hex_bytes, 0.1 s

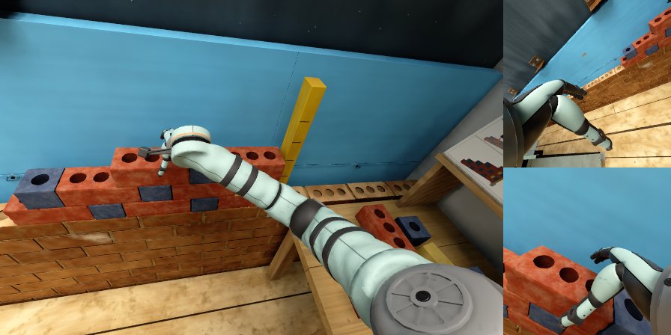R -168 441 456, -42 90 10, -16 -19 97, 81, tips 13 -20 98, 18 99 98, 3 100 99. L -478 127 -210, 0 100 0, 59 0 -81, 81, tips 13 10 103, 18 -89 104, 3 -90 105. Base. Head -37 32. Camera 1246, 12 69 71, 99 -17 0

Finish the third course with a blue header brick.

7057BB76E7FA7F884B000800800800800800800800800800800800800800800800000800800800800800800800800800800800800800800
